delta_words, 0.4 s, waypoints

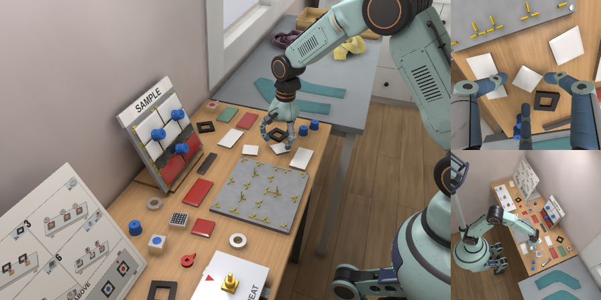R 175 683 953, 0 100 -1, -36 1 93, 69, tips 0 -43 146, 37 22 145, -37 21 145. Base. Camera 732, 0 61 79, 100 1 0

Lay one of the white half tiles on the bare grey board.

R left 1 down 37 tipaway 0 open 1t500501499i499500499m501500499 B500500500
